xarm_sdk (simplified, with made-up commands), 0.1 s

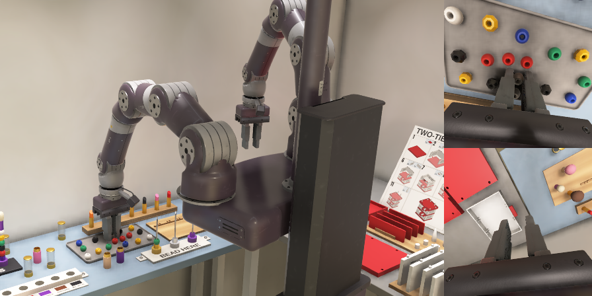R 386 -337 241, -1 0 -100, 41 91 0, 26. L 519 97 19, 0 0 -100, 8 100 0, 17. Base. Camera -883 1168 902, 64 -69 -33, -72 -69 5
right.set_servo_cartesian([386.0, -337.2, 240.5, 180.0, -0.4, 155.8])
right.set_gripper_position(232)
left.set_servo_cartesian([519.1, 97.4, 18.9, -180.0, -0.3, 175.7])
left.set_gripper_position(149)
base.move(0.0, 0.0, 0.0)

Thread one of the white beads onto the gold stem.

left.set_servo_cartesian([518.7, 98.3, 36.0, -179.7, 0.0, 175.7])
left.set_gripper_position(95)
